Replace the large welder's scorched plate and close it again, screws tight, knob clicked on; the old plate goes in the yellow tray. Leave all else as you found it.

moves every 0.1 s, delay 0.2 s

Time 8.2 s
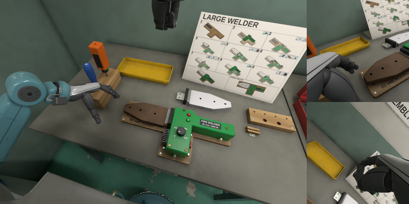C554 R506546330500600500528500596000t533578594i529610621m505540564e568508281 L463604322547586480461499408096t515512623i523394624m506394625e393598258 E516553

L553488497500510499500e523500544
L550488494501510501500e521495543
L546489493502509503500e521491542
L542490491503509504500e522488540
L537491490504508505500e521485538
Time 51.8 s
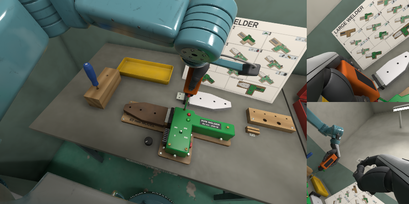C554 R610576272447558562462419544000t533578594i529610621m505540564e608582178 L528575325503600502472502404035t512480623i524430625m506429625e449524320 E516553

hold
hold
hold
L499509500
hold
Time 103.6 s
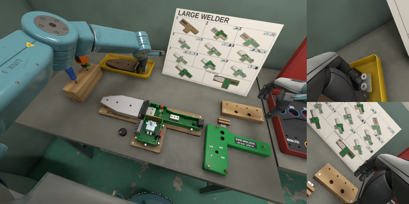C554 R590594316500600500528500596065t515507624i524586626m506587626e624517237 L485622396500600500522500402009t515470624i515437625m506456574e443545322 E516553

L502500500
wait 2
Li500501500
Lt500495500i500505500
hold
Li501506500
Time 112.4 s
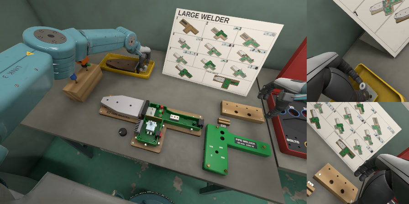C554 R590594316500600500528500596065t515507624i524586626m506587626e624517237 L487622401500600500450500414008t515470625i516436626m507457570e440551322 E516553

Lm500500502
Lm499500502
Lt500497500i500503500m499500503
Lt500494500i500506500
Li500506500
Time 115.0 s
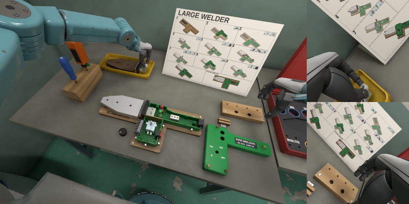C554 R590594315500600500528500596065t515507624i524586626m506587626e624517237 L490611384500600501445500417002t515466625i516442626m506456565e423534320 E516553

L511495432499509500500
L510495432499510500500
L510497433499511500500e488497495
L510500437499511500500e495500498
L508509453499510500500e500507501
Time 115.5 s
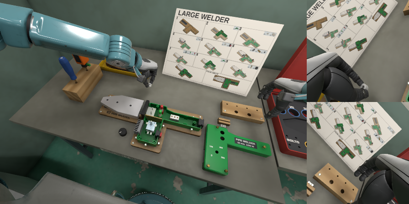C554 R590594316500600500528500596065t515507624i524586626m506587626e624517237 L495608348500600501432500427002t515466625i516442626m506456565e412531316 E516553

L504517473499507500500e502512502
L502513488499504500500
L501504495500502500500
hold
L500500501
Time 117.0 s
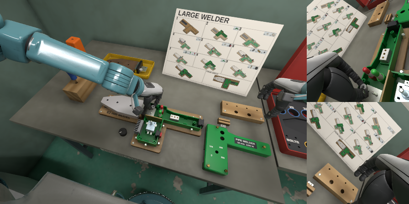C554 R590594316500600500528500596065t515507624i524586626m506587626e624517238 L498616330500600500423500437003t515466625i516442626m506456565e412537317 E516553

hold
hold
hold
L500501500t501495499i501504499
Lt501500500i500501500
L500501500t500501500i500499500
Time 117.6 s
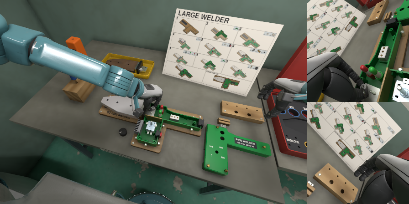C554 R590594316500600500528500596065t515507624i524586626m506587626e624517238 L498617330500600500423500437003t515466625i516442626m506456565e413538317 E516553

Lt500502500i500498500
Lt500502500i500498500
Lt500502500i499496500
Lt500503500i499495500
Lt500501500i499494500
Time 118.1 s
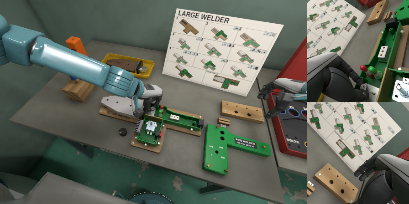C554 R590594316500600500528500596065t515507624i524586626m506587626e624517238 L498618330500600500423500437006t515469625i516441626m506456565e413538317 E516553

hold
Li499494501
L500495500i499494501
L501481501i499494501
L499472510500496501500i499496500
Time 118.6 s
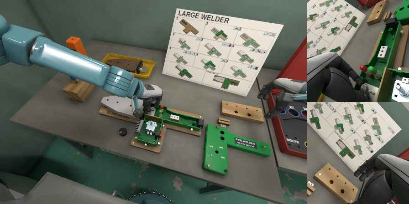C554 R590594316500600500528500596065t515507624i524586626m506587626e624517238 L498617330500600500423500437009t515471625i515438625m506456565e412537317 E516553

L493475530501489502500t500499500i500501500m500501503e500479498
L488483550502483503500t500498499i500504499m500502504e505485500
L486491563502482503500m500500507e508492502
L485496568502483503500e512497504
L484498570502483503500i500502500e517501506
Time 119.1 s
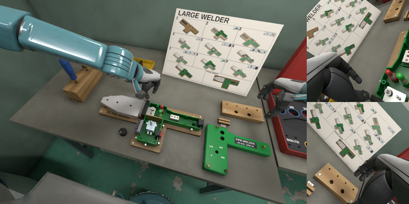C554 R590594316500600500528500596065t515507624i524586626m506587626e624517237 L494606346497600501435499424008t515469625i515435626m506458568e413529317 E516553

L484501570502482503500m500500502e521505507
L484505569502482503500m500500502e528510509
L486509563503483503500e532514509
L489515549503485503500m500499501e531518507
L493516531502488502500e526517505
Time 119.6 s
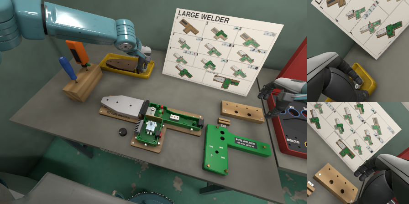C554 R590594315500600500528500596065t515507624i524586626m506587626e624517237 L486606383491600502464498407006t515469624i515437626m506457573e426532321 E516553

L497510514
hold
hold
L500501500501500500500
hold
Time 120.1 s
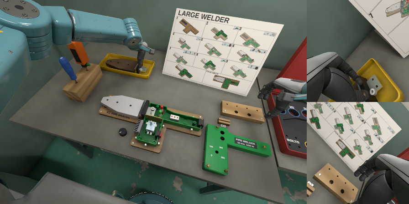C554 R590594316500600500528500596065t515507624i524586626m506587626e624517237 L483611394489599502477499403007t515469624i515438625m506456574e433537322 E516553

hold
hold
L500508500t500502500i500498500
L500517501
L500521501t500502500i500498500
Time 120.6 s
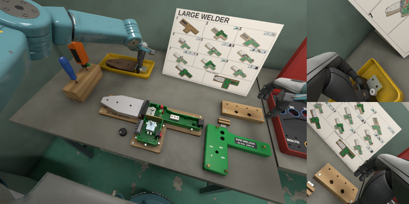C554 R590594316500600500528500596065t515507624i524586626m506587626e624517237 L483612394489599503477500403007t515469624i515438625m506456574e433538322 E516553

L500518501
L499514500
L498509500
L498506500
hold
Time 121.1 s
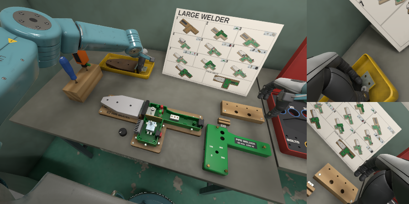C554 R590594316500600500528500596065t515507624i524586626m506587626e624517237 L483621395489599503477500403010t515471624i515436625m506456574e435543322 E516553

hold
hold
Lt500495500i500505500
hold
Lt500495500i500505500
Lt500496500i501506500
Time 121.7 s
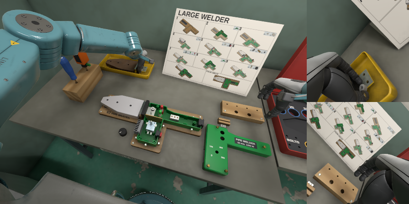C554 R590594316500600500528500596065t515507624i524586626m506587626e624517237 L482622395489599503477500403005t515468624i515439626m506456574e435544322 E516553

Lt501498499i501503499
L500501500t501494498i501507497m500500497
L500500500
L501497500t501492498i501507498m500500497
L501492500m500500497
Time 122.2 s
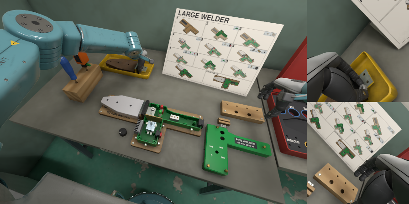C554 R590594316500600500528500596065t515507624i524586626m506587626e624517237 L482622395489599503477500403003t515467624i516442625m506456572e435544322 E516553

L501488500m500500497
L502483499m500500497
L503478499e498485500
L503481499m500500497e500486500
L501491500
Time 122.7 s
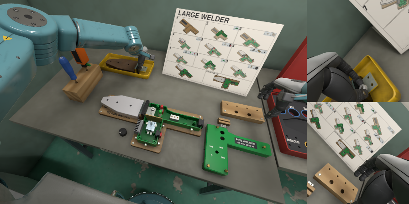C554 R590594316500600500528500596065t515507624i524586626m506587626e624517237 L483614394489599503477500403003t515466624i516441625m506456568e434539322 E516553

hold
Lm500500498
hold
L502499490500502500500
L505499472500506500500
L508497454499510500500
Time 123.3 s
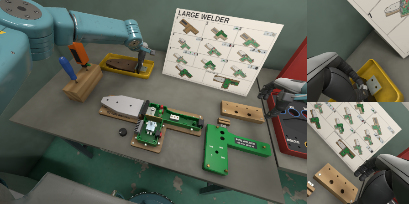C554 R590594316500600500528500596065t515507624i524586626m506587626e623517238 L484612394489599503476500403003t515466624i516441625m506456565e433537322 E516553

L511496441499515500500e473484494
L512494434499519499500e471485492
L512494431499521499500e475489492
L513494431499522499500e478491492
L513495432498524499500e482494493
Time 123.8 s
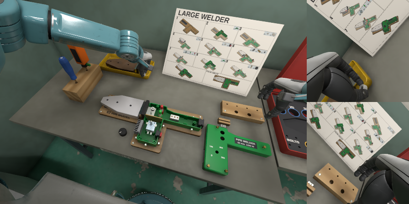C554 R590594315500600500528500596065t515507624i524586626m506587626e623517237 L489609366490599506452500412003t515466624i516441625m506456565e418530318 E516553

L512497433498526499500e486497494
L512500434498528499500e490498496
L509506447498525500500e496502499
L505515468499518500500e499509501
L503515486499511500500e502507502
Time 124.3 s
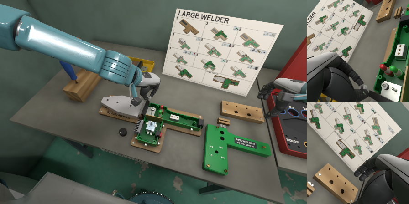C554 R590594316500600500528500596065t515507624i524586626m506587626e624517238 L496608330495600508418500443003t515466624i516441625m506456565e412529316 E516553

L501508495
hold
hold
hold
L500501501
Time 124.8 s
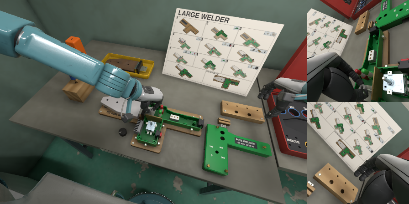C554 R590594315500600500528500596065t515507624i524586626m506587626e624517237 L497613324496600507411500455003t515466624i516441625m506456565e412530316 E516553

L500502501
L500504500
L500505500
L500505500
L500506500
L500506500
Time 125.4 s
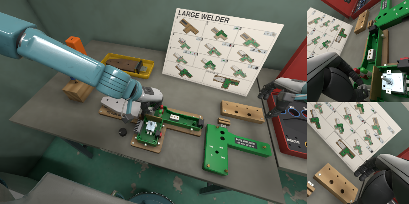C554 R590594315500600500528500596065t515507624i524586626m506587626e624517237 L497614324496600507411500455003t515466624i516441625m506456565e412532317 E516553

L500505500
hold
hold
hold
L500501500t500497499i500503499
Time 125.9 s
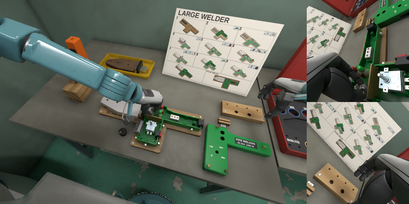C554 R590594315500600500528500596065t515507624i524586626m506587626e624517237 L497617324496600507411500455003t515466624i516442625m506456565e413534317 E516553

Lt501500500i500501500
L500501500t500501500i500499500
Lt500501500i500498500
Lt500502500i500498500
Lt500503500i500497500
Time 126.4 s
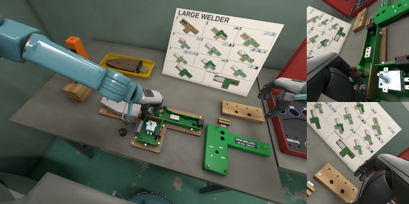C554 R590594315500600500528500596065t515507624i524586626m506587626e624517237 L497617324496600507411500455005t515468624i516440626m506456565e413534317 E516553

hold
Li500499500
L499500501t500505500i500498500
L499500502
Lt500506500
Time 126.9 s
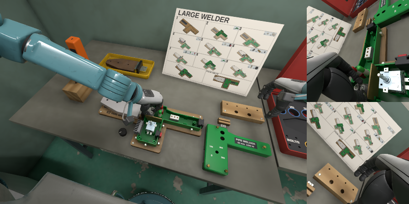C554 R590594315500600500528500596065t515507624i524586626m506587626e623517237 L497617324496600507411500455008t516469624i516437626m506456564e413534317 E516553

hold
Lt498505501
hold
hold
L500499501
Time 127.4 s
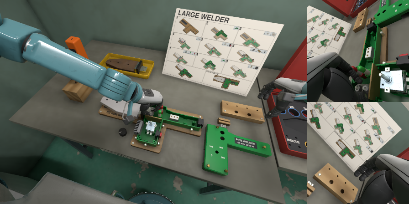C554 R590594315500600500528500596065t515507624i524586626m506587626e623517237 L497617325496600507411500455011t516472624i516436626m506456564e413534317 E516553

L501496501
L501490501t497503500
L501485500
L501478500
L501472500t500498500i499499500m500500502e497475495
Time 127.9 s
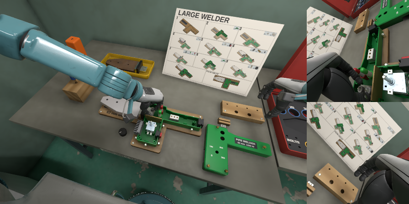C554 R590594315500600500528500596065t515507624i524586626m506587626e624517237 L497613325496600507411500455014t514475624i516436626m506456564e412531317 E516553

L501470500t501497500
L501472500t501497500m500501507
L500484500t501498500
L500495500m500500504
Lm500500502
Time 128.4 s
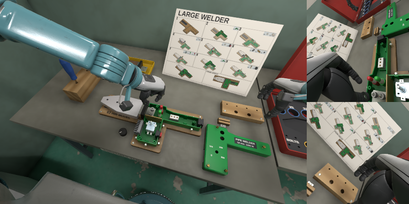C554 R590594316500600500528500596065t515507624i524586626m506587626e623517238 L497600325496600507411500455012t515472624i515435626m507457570e411521314 E516553

Lm500500502
L500500500
Lm500500502
hold
hold
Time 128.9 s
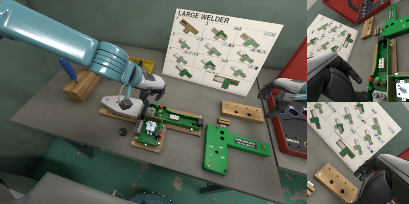C554 R590594316500600500528500596065t515507624i524586626m506587626e623517238 L497600325496600507411500455011t515472624i515435626m507457573e411521314 E516553

B499502499
B496511496
B492525490
L498500500500500499500 B487539484
B484548481
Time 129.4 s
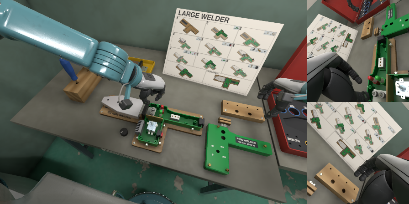C554 R590594316500600500528500596065t515507624i524586626m506587626e623517238 L497600325496600507411499455011t515472624i515435626m507457574e410521314 E516553

B484550480
B486546481
B488536485
L501500500 B492522491
hold
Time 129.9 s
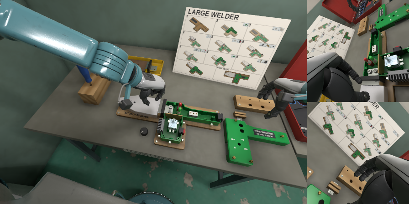C554 R590594316500600500528500596065t515507624i524586626m506587626e624517237 L498600325497600507411500455011t515472624i515435626m507457574e412521314 E516553

hold
hold
hold
hold
hold
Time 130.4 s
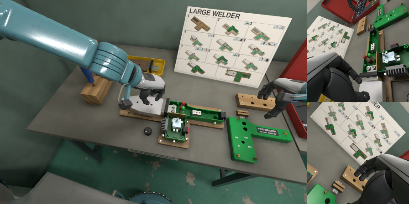C554 R590594316500600500528500596065t515507624i524586626m506587626e624517238 L498600325497600507411500455011t515472624i515435626m507457574e411521314 E516553

hold
E496500
E482500
E464500
E457500
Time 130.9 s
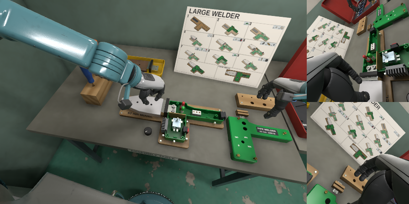C554 R588594318500600500526500597065t515507624i524586626m506587626e623517241 L495600325496600507412500453011t515472624i515435626m507457574e409521312 E515553

E467500
hold
hold
hold
hold
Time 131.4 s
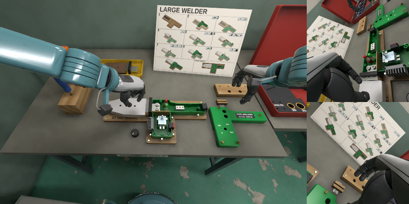C554 R574594331500600500510500599065t515507624i524586626m506587626e621517260 L481600324495600506420500440011t515472624i515435626m507457574e398521297 E506553

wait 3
Lt500504501i500494501m499500504
Lt500516502i501482502m499496521
Lt500530501i504470501m498475543
Lt500534498i507468498m499451545
Lt500525496i506478496m499449528
Li505489497m502460508
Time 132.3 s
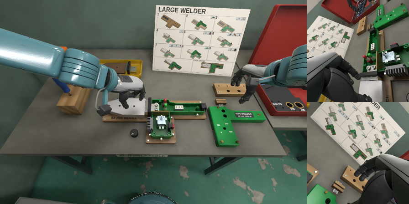C554 R574594331500600500510500599065t515507624i524586626m506587626e621517260 L481600324495600506420500440050t515493627i517410628m504446608e398521297 E506553

Lm502479500
hold
hold
hold
hold
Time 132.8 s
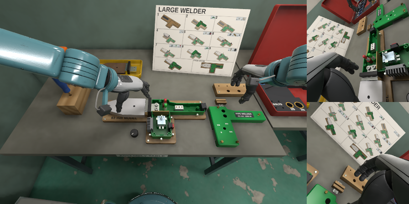C554 R574594331500600500510500599065t515507624i524586626m506587626e621517260 L481600324495600506420500440096t515512623i524395624m506394625e398521297 E506553

hold
R512507497500499500500t500498500i500502500m500502500 L518502498500502500500t500498501i500502500m500502500
R525513493500498500500 L538504496499505500500
R538518489500497500500 L555506493499508500500e547501524
R545521487500497500500 L563505492499510499500e557503523
R543526488500496500500 L566505491499512499500e562502518
R535532490500496500500 L567505492499513499500
